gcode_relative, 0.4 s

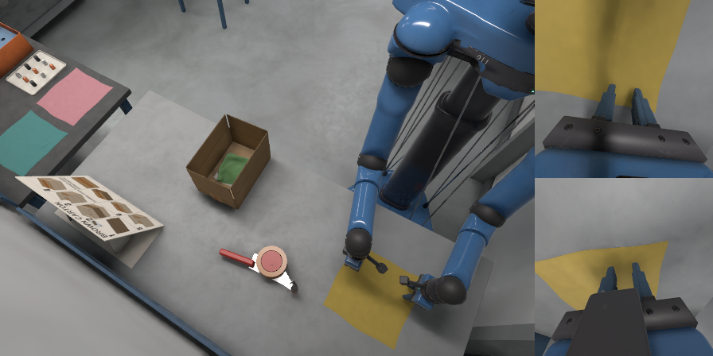R 485 -75 37, -1 17 -98, -100 0 1, 30. L 485 117 36, 0 -18 -98, -100 0 0, 31. Base. Camera 820 -169 1239, -34 -26 -90, -52 85 -5

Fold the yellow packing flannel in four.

T1 G91 G1 X62.5 Y-7.2 Z2.3 A0.0 B0.8 C0.0 S30.2
T2 G91 G1 X62.8 Y3.0 Z2.8 A0.3 B0.9 C-0.1 S30.7
